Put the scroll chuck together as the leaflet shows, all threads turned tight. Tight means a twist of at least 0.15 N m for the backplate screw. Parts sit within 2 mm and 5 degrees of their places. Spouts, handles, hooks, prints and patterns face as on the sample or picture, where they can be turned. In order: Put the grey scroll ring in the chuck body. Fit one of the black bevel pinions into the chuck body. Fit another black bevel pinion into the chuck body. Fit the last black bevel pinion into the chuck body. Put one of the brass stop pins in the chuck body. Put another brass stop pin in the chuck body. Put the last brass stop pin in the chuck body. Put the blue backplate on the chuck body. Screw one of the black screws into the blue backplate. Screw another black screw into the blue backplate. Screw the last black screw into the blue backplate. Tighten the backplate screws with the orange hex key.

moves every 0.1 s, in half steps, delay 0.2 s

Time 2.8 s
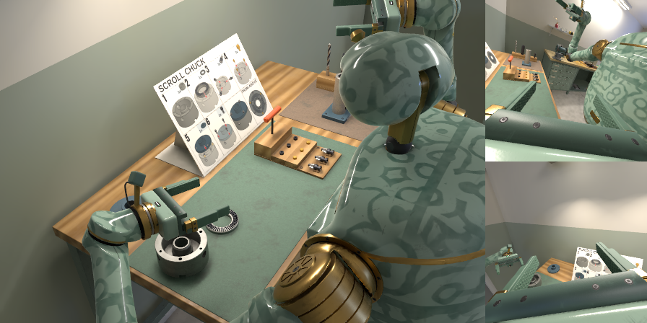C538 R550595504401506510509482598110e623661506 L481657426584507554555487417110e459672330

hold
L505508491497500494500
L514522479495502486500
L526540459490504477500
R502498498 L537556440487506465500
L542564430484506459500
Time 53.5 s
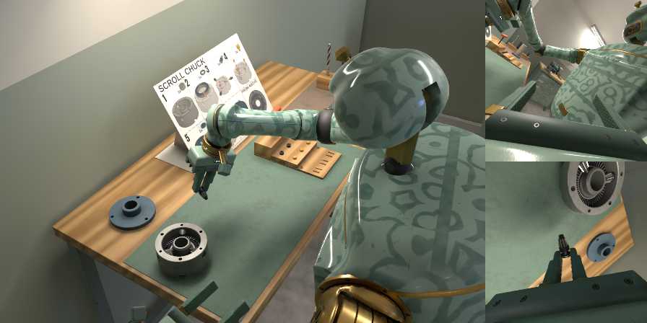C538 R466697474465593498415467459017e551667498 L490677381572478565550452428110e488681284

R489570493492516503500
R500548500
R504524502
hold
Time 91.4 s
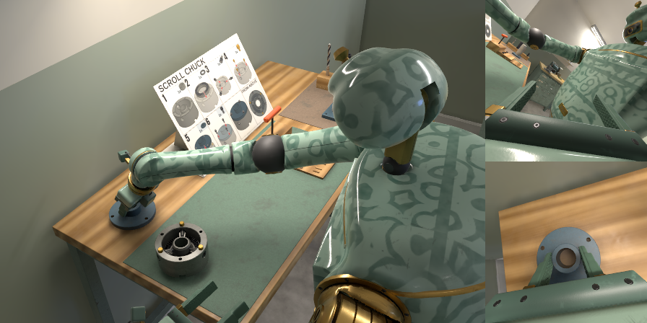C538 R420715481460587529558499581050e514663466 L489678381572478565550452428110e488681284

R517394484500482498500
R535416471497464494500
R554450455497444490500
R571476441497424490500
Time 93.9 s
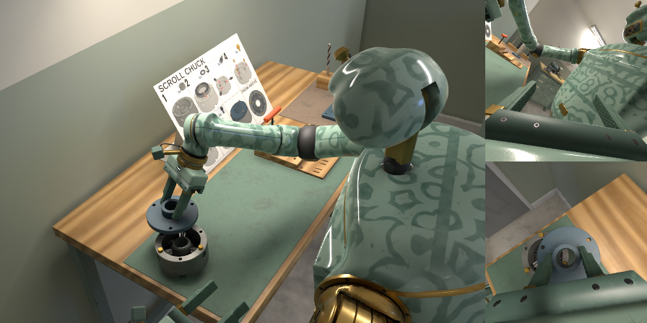C538 R452694454458586472443499582049e540672489 L490677381572478565551452428110e488681284

hold
R510494483
R517496464500498500500
R522496452e497514486
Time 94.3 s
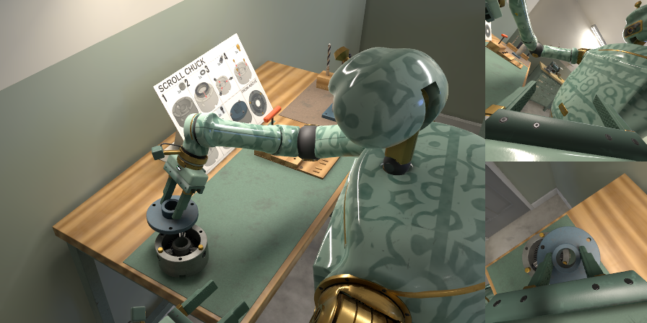C538 R452694454458586472443499582049e540672489 L490677381572478565551452428110e488681284

R522496452500498498500e497512486
R520498454498498498500e497508490
R518500460e497506492
R514500475500498500500e499506494
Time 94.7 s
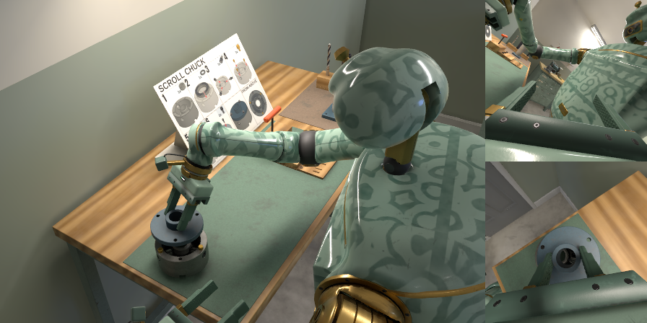C538 R456695444460587472442500581049e540674487 L490677381572478565551452428110e488681284

R507502489e500504498
R502504498e502502500
R502504500e504504500
R504504500e504504498
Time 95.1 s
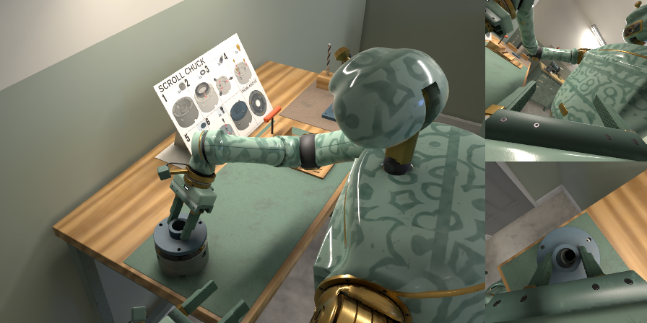C538 R458697440461587471441500581049e540676485 L490677381572478565550452428110e488681284

R504506500e506506497
R502508500e506506497
R502508500e504504500
Re502502502
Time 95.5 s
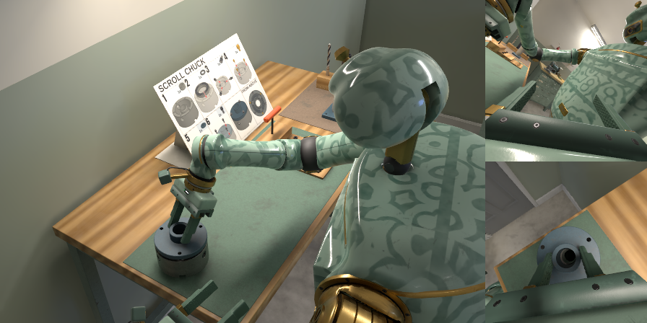C538 R458700439461587471441500581049e541678484 L490677381572478565551452428110e488681284

hold
hold
hold
R502500498500500500517
hold
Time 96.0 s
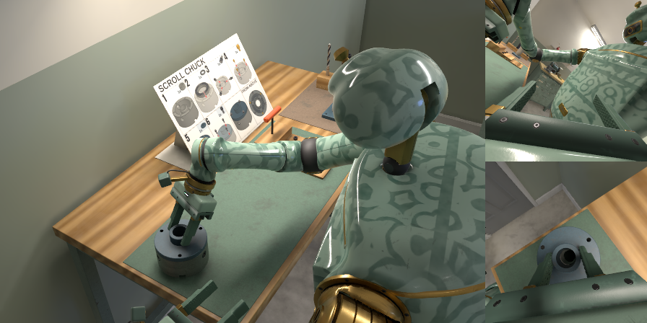C538 R458701440461587471441500581049e541678484 L490677381572478565550452428110e488681284

hold
R502500502
R502488502
R502466500
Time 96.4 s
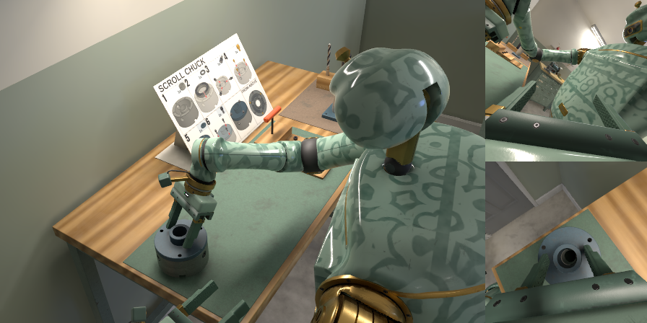C538 R458701439461587471441500581066e541678484 L490677380572478565551452428110e488681283

R511456513498504498460
R527462536497512492460
R546478558497520486477
R561498573496528480500
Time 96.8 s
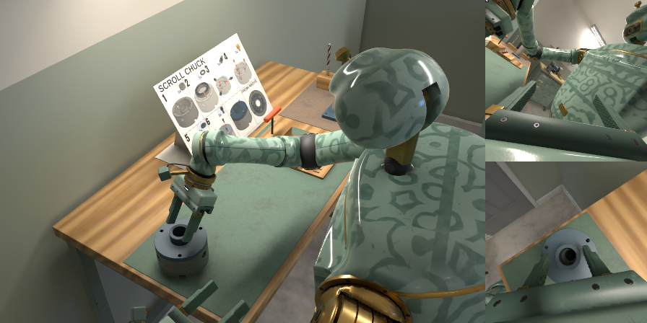C538 R459696440461587471442501582047e540675486 L490677380572478565551452428110e488681284

R568508582496532480500
R568512584496532480500
R568514584496532480500
R568514586498532480500e569474534
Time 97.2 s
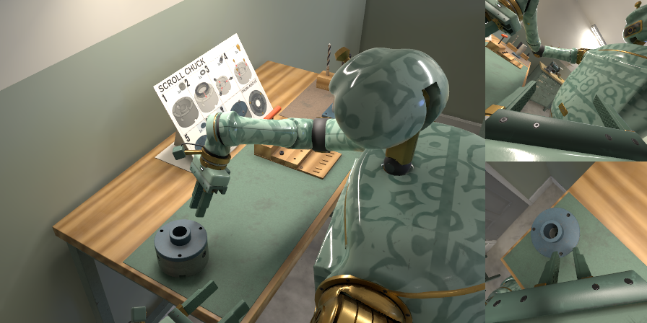C538 R470694455466591476459509591026e550670497 L490677381572478565551452428110e488681283

R570512586498532480500e569472530
R570512586500532482500
R568512584500532482500
R568512584500534482500
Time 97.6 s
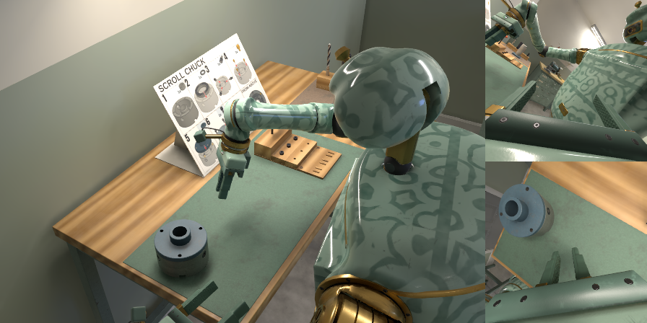C538 R484697473473594481483515597024e565664504 L490677381572478566551452428110e488681284

R568512584501534484500
R568510584502534484500
R568510584504534484500
R568512584505534486500
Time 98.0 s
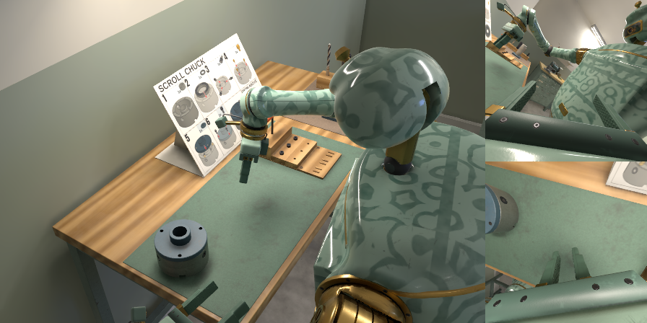C538 R498699491481597486509515598024e579656509 L490677381572478565551452428110e488681284

R568512584505534486500
R568510584505534486500
R568510584505534487500
R568510584507534487500
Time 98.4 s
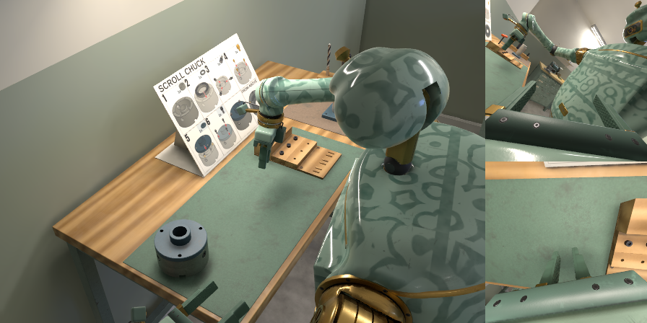C538 R512702509489599493534511593024e591646511 L490677381572478565551452428110e488681284

R563514576507530487500
R554524563507526489500
R538530545505518493500
R518526520
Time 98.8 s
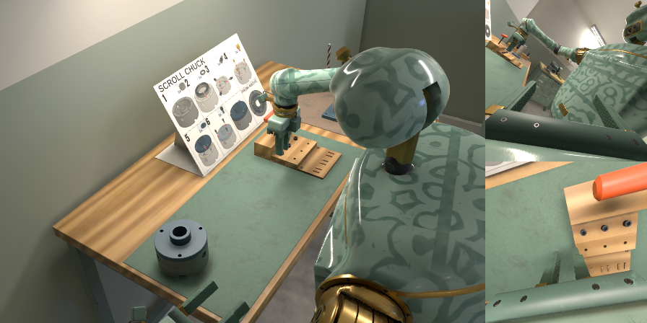C538 R526704526497600498556503583024e597639511 L490677381572478565551452428110e488681284

R505514506
hold
R498500498
R500500498
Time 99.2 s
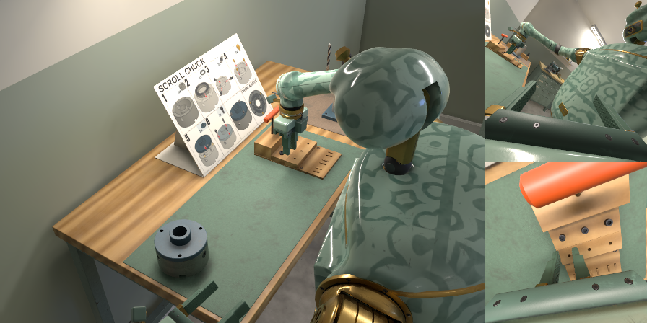C538 R531710532500600500563500578024e598639511 L490677381572478565551452428110e488681283

hold
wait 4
R498500500
hold
hold
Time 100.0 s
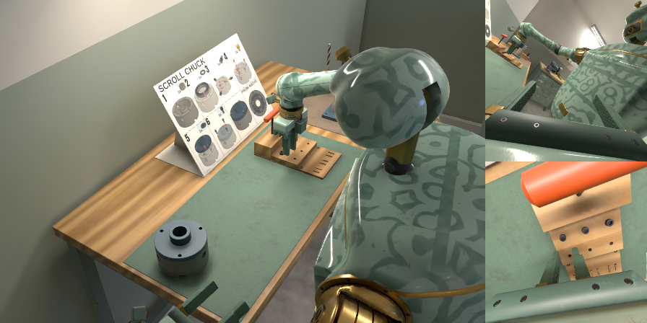C538 R531710532500600500563500578024e598639511 L490677381572478565551452428110e488681284

hold
R487502511500502500500
R474504521
R474510521
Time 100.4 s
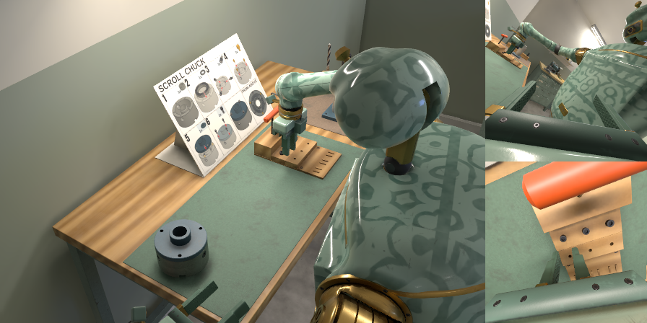C538 R530710532500600501563500578024e598639511 L490677381572478565551452428110e488681284

R481514516500500500500
R491518509
R498518502
R500512500
